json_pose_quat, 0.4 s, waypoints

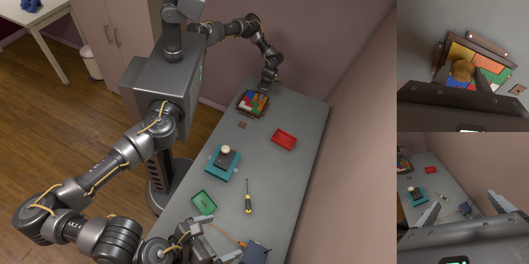R 325 -520 507, 71 48 -52, 68 -65 33, 110. L 469 465 56, 0 0 -100, -8 -100 0, 51. Base. Camera 277 -649 1173, -11 55 -83, 98 22 2
{"right": {"position": [0.325, -0.520, 0.507], "rotation": [0.048, -0.767, -0.416, -0.486], "gripper": 0.110}, "left": {"position": [0.469, 0.465, 0.056], "rotation": [0.002, 0.999, -0.038, 0.000], "gripper": 0.051}, "base": [0.000, 0.000, 0.000]}

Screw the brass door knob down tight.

{"left": {"position": [0.469, 0.466, 0.057], "rotation": [0.001, 0.880, -0.475, -0.001], "gripper": 0.046}}
